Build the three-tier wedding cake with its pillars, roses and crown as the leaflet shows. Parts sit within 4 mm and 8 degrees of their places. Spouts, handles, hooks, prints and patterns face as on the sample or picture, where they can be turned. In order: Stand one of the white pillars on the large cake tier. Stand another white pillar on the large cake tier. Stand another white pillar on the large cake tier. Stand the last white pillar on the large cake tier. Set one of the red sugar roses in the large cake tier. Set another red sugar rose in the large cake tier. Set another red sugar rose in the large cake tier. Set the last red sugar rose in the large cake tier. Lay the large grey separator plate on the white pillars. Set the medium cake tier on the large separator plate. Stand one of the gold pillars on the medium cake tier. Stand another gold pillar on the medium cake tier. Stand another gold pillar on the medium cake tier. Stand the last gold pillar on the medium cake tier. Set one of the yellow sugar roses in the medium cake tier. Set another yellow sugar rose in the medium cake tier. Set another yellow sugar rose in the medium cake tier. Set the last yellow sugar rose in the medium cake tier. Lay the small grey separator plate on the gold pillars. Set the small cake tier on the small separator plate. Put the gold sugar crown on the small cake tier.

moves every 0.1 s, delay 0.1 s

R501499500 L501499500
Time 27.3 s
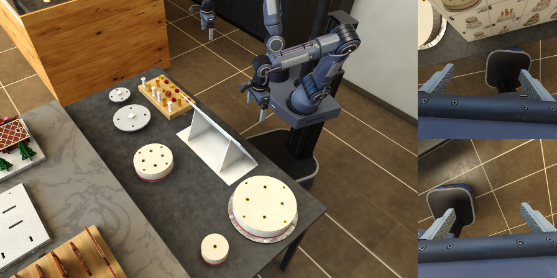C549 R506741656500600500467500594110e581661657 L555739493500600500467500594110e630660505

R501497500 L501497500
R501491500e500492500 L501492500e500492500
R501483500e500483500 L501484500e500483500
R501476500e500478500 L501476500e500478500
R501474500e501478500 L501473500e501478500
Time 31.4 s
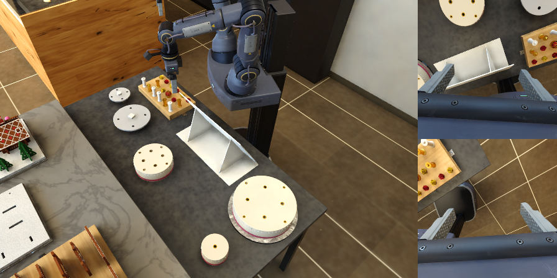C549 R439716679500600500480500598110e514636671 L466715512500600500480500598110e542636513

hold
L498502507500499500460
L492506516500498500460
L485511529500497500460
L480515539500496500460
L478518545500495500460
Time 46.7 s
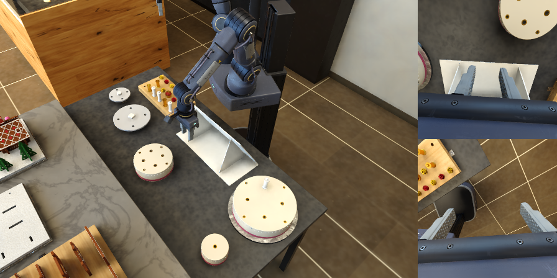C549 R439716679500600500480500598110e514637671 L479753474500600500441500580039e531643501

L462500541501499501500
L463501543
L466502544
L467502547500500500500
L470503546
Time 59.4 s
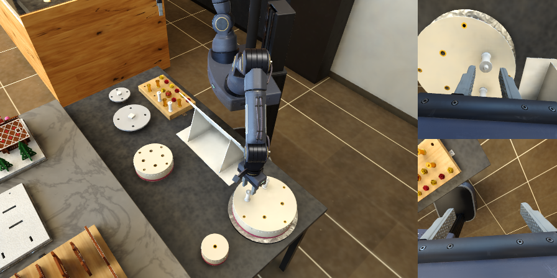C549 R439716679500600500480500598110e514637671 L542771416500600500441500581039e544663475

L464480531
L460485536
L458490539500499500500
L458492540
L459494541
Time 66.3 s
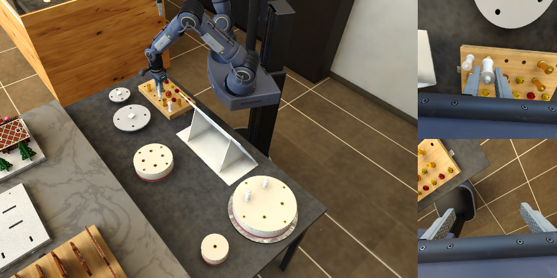C549 R439716679500600500480500598110e514636671 L442770566500600500438500579022e488655543

L520489447500501500500
L522490448
L523492447e524490466
L524493449
L525494450
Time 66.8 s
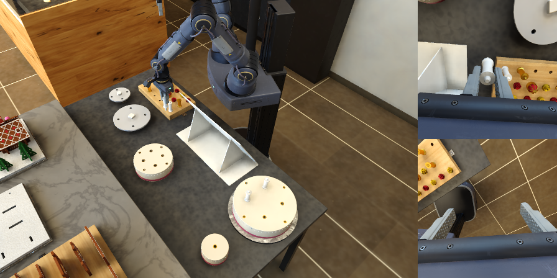C549 R439716679500600500480500598110e514636671 L452765538500600500439500579022e500647525

L527494449
L528495450
L528496451
L529497452
L531497453
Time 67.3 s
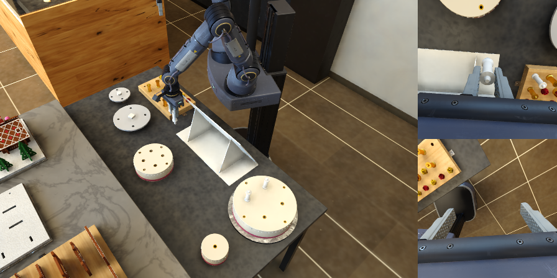C549 R439716679500600500480500598110e514636671 L465763511500600500439500579022e514643512

L532497453500501500500
L533497455
L534498455
L536499455
L537499457
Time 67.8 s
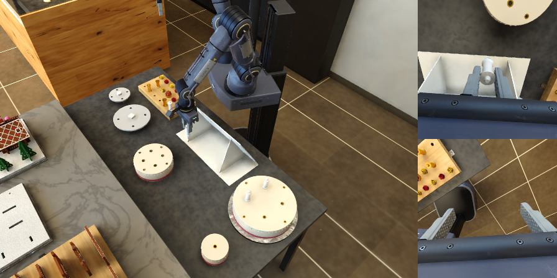C549 R439716679500600500480500598110e514636671 L482762486500600501440499580022e527642504

L537499459
L539499458
L540500460
L541501461
L542501462
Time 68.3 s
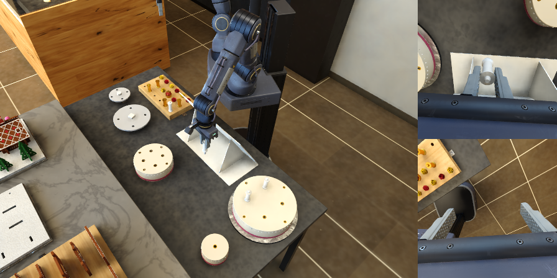C549 R439716679500600500480500598110e514636671 L502762463500600501440499580022e536643500

L543501463
L544501464
L544502466499501500500
L546503467
L546503468
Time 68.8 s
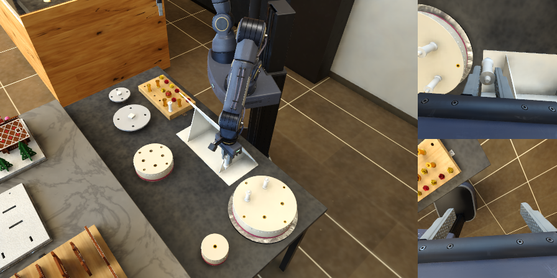C549 R439716679500600500480500598110e514636671 L524763443500600500440500580022e540646494

L547503469
L548504470
L548505471
L549505472
L550506473500501500500
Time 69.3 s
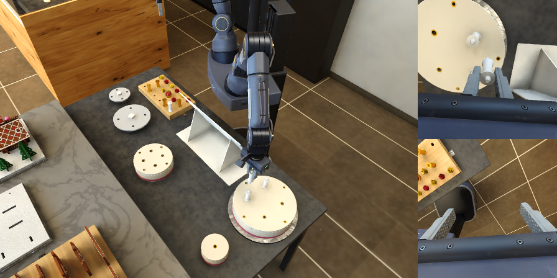C549 R439716679500600500480500598110e514636671 L549765426500600500440500580022e546653484

L550507474
L549509476
L549511478
L540513483
L525513490
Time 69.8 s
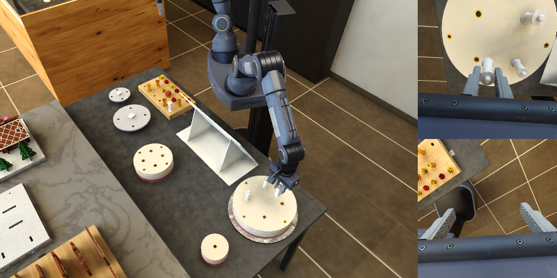C549 R439716679500600500480500598110e514636671 L574771412500600501441499581022e555666474

L512509495
L504503499
hold
hold
hold
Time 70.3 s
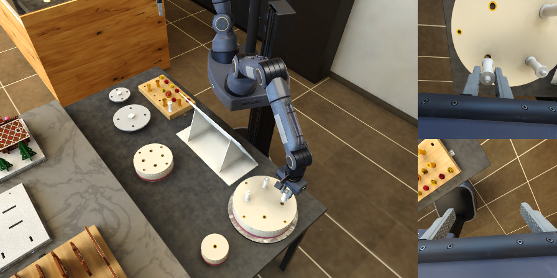C549 R439716679500600500480500598110e514636671 L579774409500600500441500581022e558671471

hold
hold
L500499502
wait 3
L499503501
L499507500
L499511500
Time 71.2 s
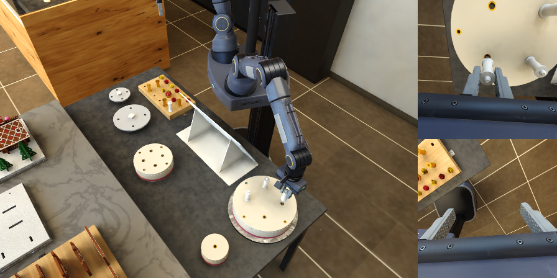C549 R439716679500600500480500598110e514636671 L579775410500600500441500581022e558671471

L500513500
L500515502
L500517502
L500517502
L500514502
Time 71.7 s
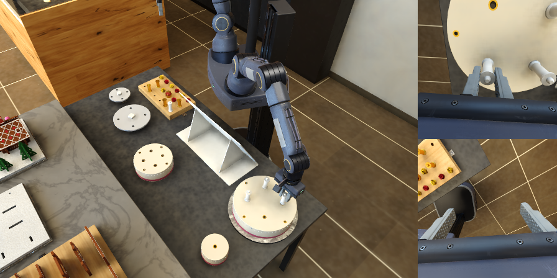C549 R439716679500600500480500598110e514636671 L579781409500600500441500581022e559675469

L500510502
hold
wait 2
L499505502501500500513
L499503502501500500517
hold
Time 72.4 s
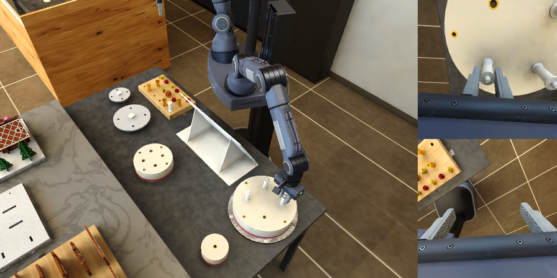C549 R439716679500600500480500598110e514636671 L579783409500600500441500581022e559676468

L500502502
L500501501
L501497500
L500491501
L501483501
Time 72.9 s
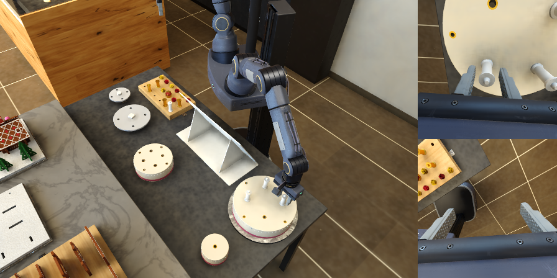C549 R439716679500600500480500598110e514637671 L578784410500600500441500581039e559676468

L500474501
L498469502
L485469504
L471473507
L458479510
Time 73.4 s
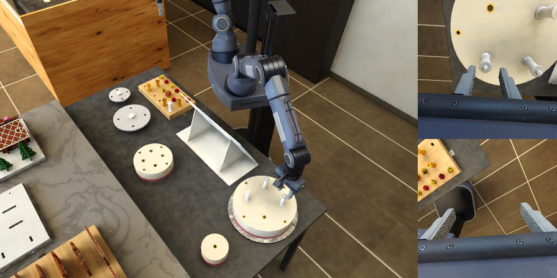C549 R439716679500600500480500598110e514636671 L576771410500600500441500581039e557668472

L452484512
L448488515
L447490517
L449492518500499500500
L447493519
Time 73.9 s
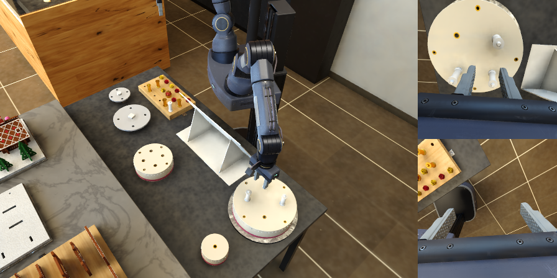C549 R439716679500600500480500598110e514636671 L551763417500600500441500581039e546657480

L449494521
L450495523
L450496526
L451497528
L453497529
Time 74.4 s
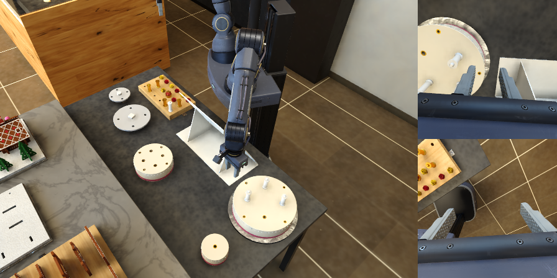C549 R439716679500600500480500598110e514636671 L523760430500600500440500580039e538651488

L453497531
L456498533
L457499534500499501500
L459500536
L461500539
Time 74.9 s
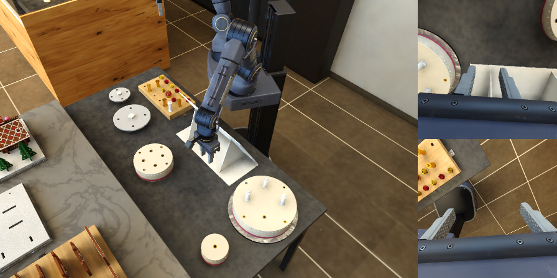C549 R439716679500600500480500598110e514636671 L499759447500600500440500580039e532647494

L462500541
L463501542
L466502544e487499507
L468503546
L471503547
